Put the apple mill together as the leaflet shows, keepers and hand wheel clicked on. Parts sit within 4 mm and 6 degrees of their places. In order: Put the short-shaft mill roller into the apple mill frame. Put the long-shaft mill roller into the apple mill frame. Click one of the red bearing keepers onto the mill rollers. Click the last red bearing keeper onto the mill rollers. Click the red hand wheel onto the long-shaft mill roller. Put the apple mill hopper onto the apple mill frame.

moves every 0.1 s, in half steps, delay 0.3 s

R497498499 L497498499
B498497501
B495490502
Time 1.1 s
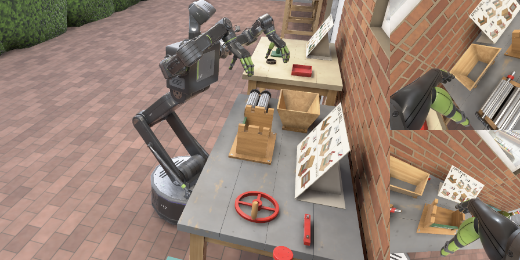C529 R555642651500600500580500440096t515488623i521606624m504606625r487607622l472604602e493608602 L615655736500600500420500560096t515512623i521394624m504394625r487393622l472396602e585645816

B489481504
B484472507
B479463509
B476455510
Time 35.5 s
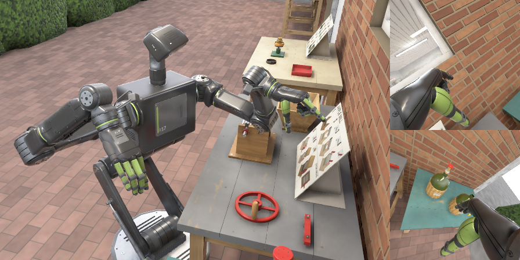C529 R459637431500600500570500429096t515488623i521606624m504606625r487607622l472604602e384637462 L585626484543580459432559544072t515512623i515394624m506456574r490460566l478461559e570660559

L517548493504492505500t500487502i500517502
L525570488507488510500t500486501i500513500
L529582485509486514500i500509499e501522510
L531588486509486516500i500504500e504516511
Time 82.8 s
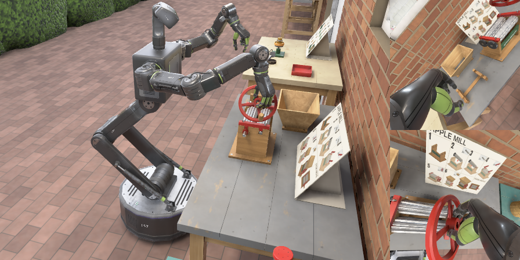C529 R570658598471589534570545445028t516527624i522568626m505570626r488562622l472563609e498634576 L563643738497600504417495555020t515477624i515429625m506456574r490460566l479461560e519645800

hold
hold
hold
R484506476508502498500
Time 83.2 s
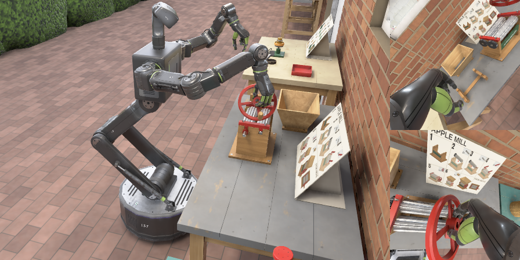C529 R570657599471589534571544445028t516527624i522568626m505570626r488562622l472563609e498634576 L562643739497600504417496555020t515477624i515429625m506456574r490460566l479461560e519645800

R469518449518504496500
R463528424528506495500
R465534408532506496500
R469542403534506495500
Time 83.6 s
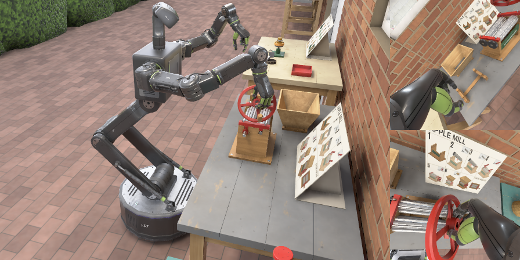C529 R568659595472588538570546446028t516527624i522568626m505570626r488562622l472563609e497635574 L563643739497600504417496555020t515477624i515429625m506456574r490460566l479461560e519645800

R477548407536506495500
R477558415535506497500
R475566428535508497500
R468576453535508497500
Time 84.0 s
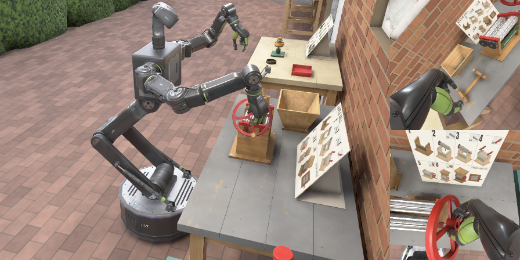C529 R561669574477574563570557457028t516527624i522568626m505570626r488562622l472563609e483645563 L562643738497600504417496555020t515477624i515429625m506456574r490460566l479461560e519645800

R464580478533506498500
R469568508531506499500
R477552533527506500500
R489530543521504500500
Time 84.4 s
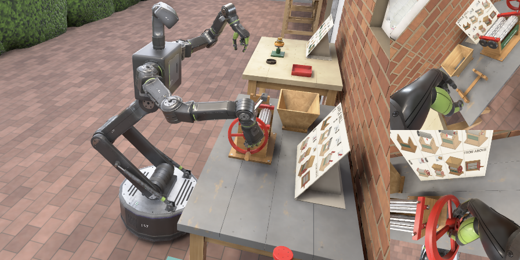C529 R555685563482555582569566471028t516527624i522568626m505570626r488562622l472563609e477656560 L562643738497600504417496555020t515477624i515429625m506456574r490460566l479461560e519645800

R499512542515504501500t507541480i498471488m500482492
R504502532509502501500
R504498518
R501496510
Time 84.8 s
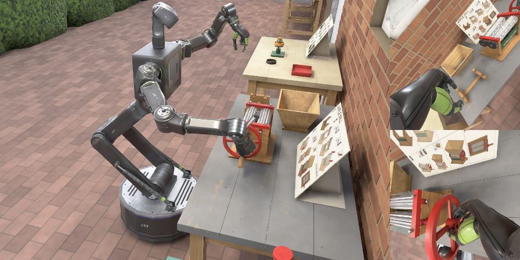C529 R553693572485540590568570480028t516527624i522568626m505570625r488562622l472563609e471663558 L562643739497600504417496555020t515477624i515429625m506456574r490460566l479461560e519645800

hold
hold
hold
hold
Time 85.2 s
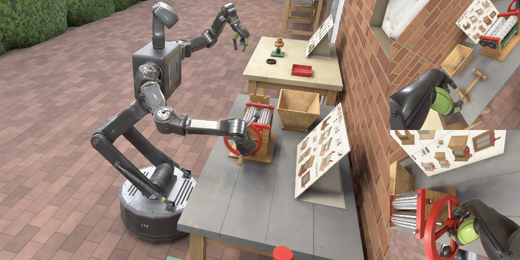C529 R554694574485539591568571481028t516526624i522568626m505569625r488562622l472563609e471664559 L562643739497600504417496555020t515477624i515429625m506456574r490460566l479461560e519645800

hold
R499496503
hold
R499496503
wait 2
R504490505
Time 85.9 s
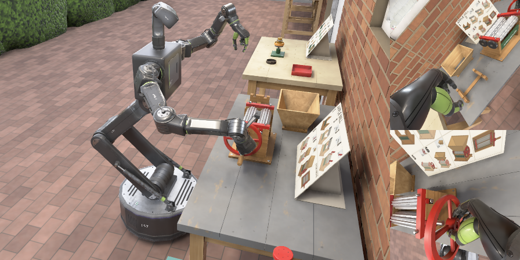C529 R554694574485539591568571481028t516526624i522568626m505569625r488562622l472563609e471664559 L562643739497600504417496555020t515477624i515429625m506456574r490460566l479461560e519645800

R507486508500498500500
R506486513
R505490515
R505494515
R503496516
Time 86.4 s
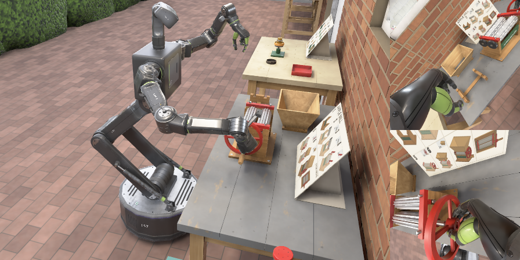C529 R555692576484539591568571481028t516526624i522568626m505569625r488562622l472563609e472664559 L562643739497600504417496555020t515477624i515429625m506456574r490460566l479461560e519645800

R500496513
R501494510
hold
hold
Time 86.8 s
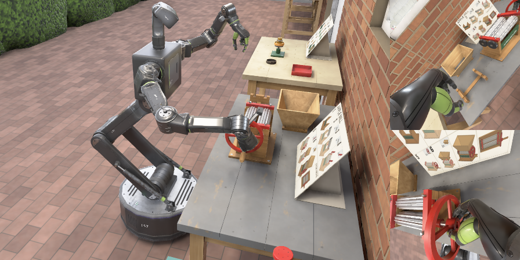C529 R556692579484539591568571481028t516526624i522568626m505569625r488562622l472563609e472664559 L562643738497600504417496555020t515477624i515429625m506456574r490460566l479461560e519645800

hold
R501494510
R505494522
R504494526
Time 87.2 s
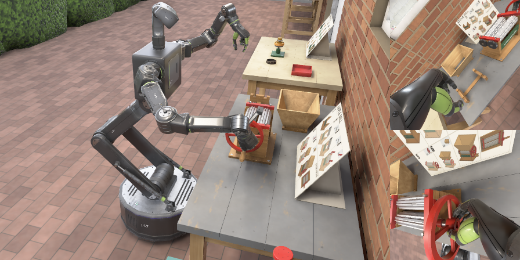C529 R556692580484539591568571481028t516526624i522568626m505569625r488562622l472563609e473664559 L562643738497600504417496555020t515477624i515429625m506456574r490460566l479461560e519645800

R504494526
R506494525
R507494527
R506494532
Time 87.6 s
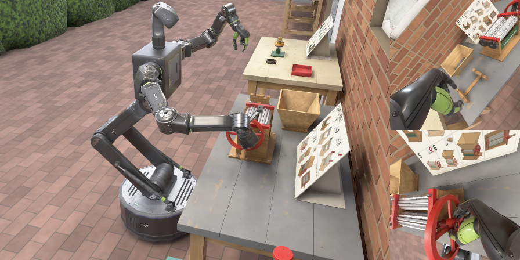C529 R557692584484539591568571481028t516527624i522568626m505569625r488562622l472563609e473664559 L562643738497600504417496555020t515477624i515429625m506456574r490460566l479461560e519645800

R508494539
R506494540t506544478i498473490m500485495
R505494534
R500494521
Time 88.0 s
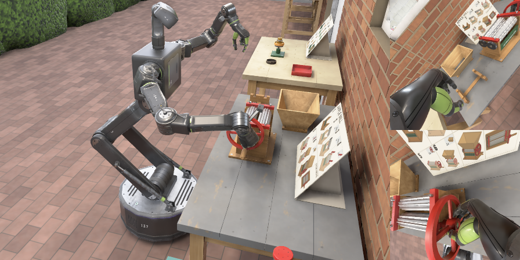C529 R558692585485540591567571480028t515526624i522568625m504569624r488562622l472563609e473665559 L562642737497600504417496555020t515477624i515429625m506456574r490460566l479461560e519645800

R497496505
R496496499
R494496495
R496496495
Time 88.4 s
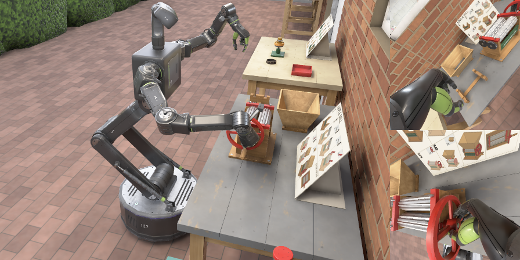C529 R558692585485539591567571480028t514527624i520569626m503570625r487562622l472563609e473665560 L562643739497600504417496555020t515477624i515429625m506456574r490460566l479461560e518645800

hold
hold
R498498501t504533487i499478493m501488496
R499498503t501512497i500492498m500496499
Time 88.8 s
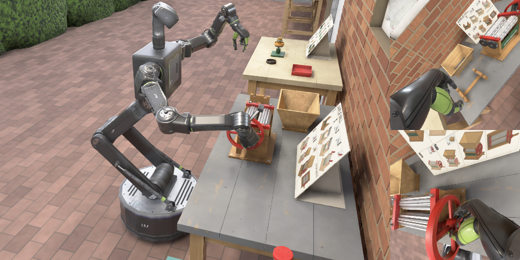C529 R558692585484539591568571481028t515527624i521569626m503570625r487563622l472563609e473665560 L562643739497600504417496555020t515477624i515429625m506456574r490460566l479461560e519645800

Rt500499500i500501500m500501500r500501500l500501500
Rt500497500i500503500m500503500r500504500l500504500
Rt500495500i500504500m500505500r500506500l500506500
Rt500486499i500511499m500513499r500515500l500513500
Rt501488500i500511499m501510500r500514500l500513500
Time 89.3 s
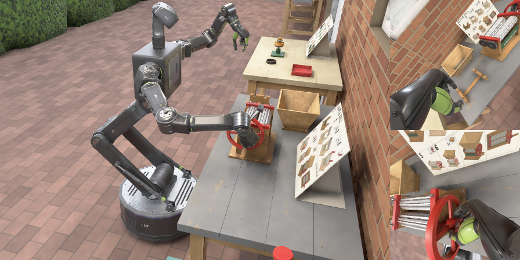C529 R558692585485539591568571481032t514525624i521572626m503572626r487564622l472565609e473665560 L562643739497600504417496555020t515477624i515429625m506456574r490460566l479461560e519645800

Rt501493500i500505499m501503499l501510500
R498498501t500499501i500499500m501497500l500506500
Rl500503500
Rt500501500 Lt500501501i500499501m500500501
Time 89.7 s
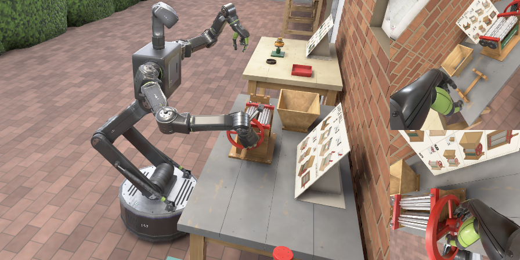C529 R558692585484539591568571481054t515513624i521582625m504583625r487578622l472578609e473665560 L562643739497600504417496555020t515477624i515429625m506456574r490460566l479461560e519645800

Rt500501500 Lt499508502i501490502m500500511r500501505l500501501
Lt499520502i501479501m498486534r499499525l502503513
Lt500529499i504472498m497456547r497473550l499491538
Lt500527497i505476497m498443538r497440549l494458547
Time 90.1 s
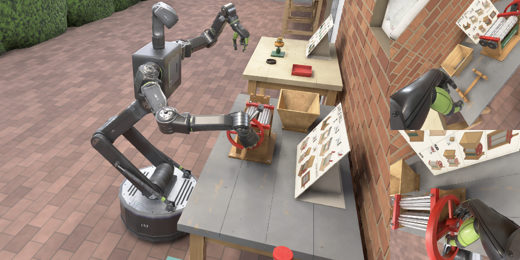C529 R558692585484539591568571481051t515514624i521580625m504580625r487580622l472582609e473665560 L562643739497600504417496555023t515479625i515426627m506457577r490460567l479461560e519645800

Lm500457517r499441529l491438530
Lm501478501r500464507l494446505
Li501499500m500489499r501484498l498471493
Lr500491498l500490495
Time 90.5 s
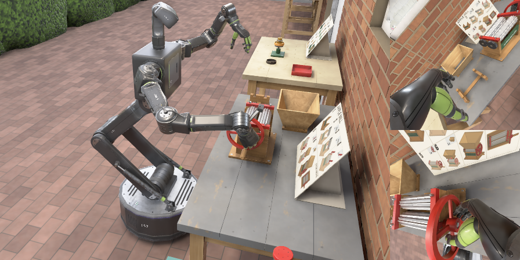C529 R558692585484539591568571481051t515514624i521580625m504580625r487580622l472582609e473665560 L562643739497600504417496555095t515510624i520395624m504405626r487411623l473425610e519645800

R493498485 L506504494497500497500t500489501i500511501m500513500r500508499l501511504
R488498462 L523514480495498491500i500512501m500512500r500511500l501508504
R483490447493498498500 L540526466491498484500t500485501i500513500m500512500r500511500
R478480444484494495500 L551534456487498479500t500488500i500511500m500512500r500511500l500510502
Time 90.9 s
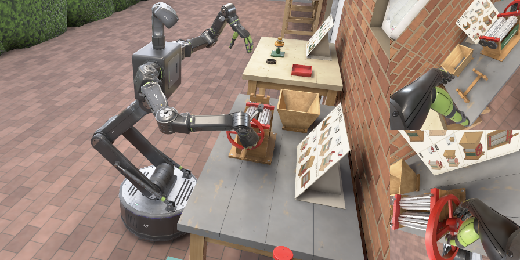C529 R557692584484539591568571481051t515514624i521580625m504580625r487580622l472582609e473665560 L563643738498600503417497555096t515510624i521397625m504397625r488397622l472400604e519646800

R472462452475490489500 L558540452486498477500t500488500i500512500m500512500r500511500
R469442464471486488500 L559542450486498475500t500488500i500512500m500512500r500511500
R467424475469486487500 L561546449486498475500t500495500i500502500m500501500l500503500
R467418488467488488500 L561548449486498475500t501483498i500508499m500504499r500506500l500504500
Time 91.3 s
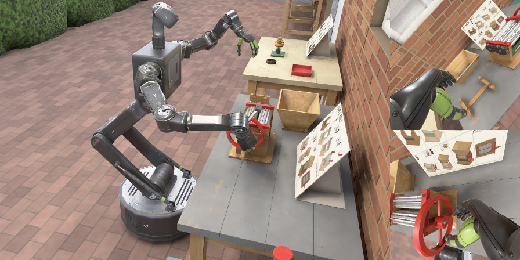C529 R553688572483549585572566477051t515514624i521580625m504580625r487580622l472582609e470661558 L575651729512599495417513554063t515493624i521414625m504416625r488414622l472415610e520650799

R465416494469488487500 L559548450486498475500t500497500i500503500m500503500
R465414501469486487500 L559550448486498475500t500497500m500503500
R464414505469488487500 L558552446486498475500t500505501m500501501
R461416508469488487500 L557554448488498476500
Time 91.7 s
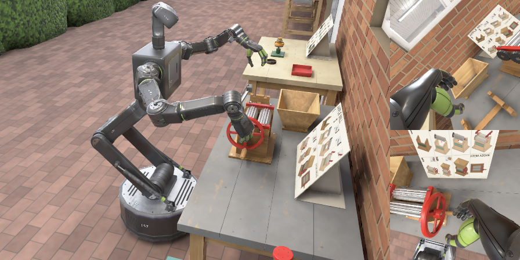C529 R546672567481570569580551469051t515514624i521580625m504580625r487580622l472582609e464652555 L589661717530594485420533550041t515479624i521423625m504422625r488422622l472420610e522658796

R459422509471490488500 L555556449488498476500m500501500
R458432507475492489500 L554558451488498476500
R460446506478492490500 L549558457491498478500
R465460503483492493500 L542556466491498480500
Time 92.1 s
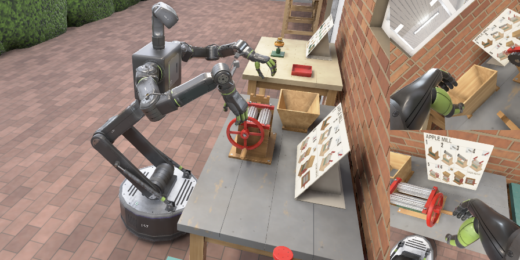C529 R537655568484586548587535466051t515514624i521580625m504580625r487580622l472582609e459646553 L602673705545586477427551546046t515483625i521423625m504423626r488423622l472420610e526669790

R473472500487496494500 L530550476493498483500e496546474
R483482499492498496500 L521542487494500489500
R490488501496498499500 L513532494498500492500
L508520499
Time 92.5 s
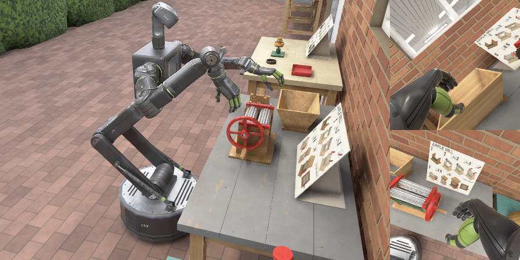C529 R530646567488593535591524466051t515514624i521580625m504580625r487580622l472582609e454643552 L612685696557577473435563541046t515483625i521423625m504423625r488423622l472420610e527681782

L503510501
L501502502
hold
hold
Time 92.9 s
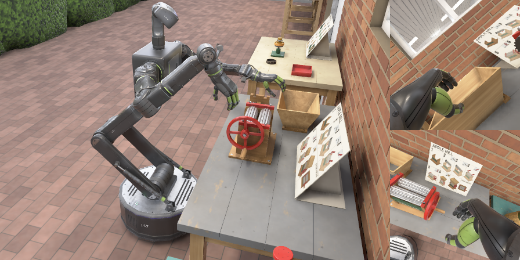C529 R529645567488594533591523466051t515514624i521580625m504580625r487580622l472582609e454643552 L614690695560575472437566541046t515483625i521423625m504423625r488423622l472420610e526684780

hold
hold
L499498503
L499498504
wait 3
L504512499t500495500i500505500m500505500r500506500l500503500
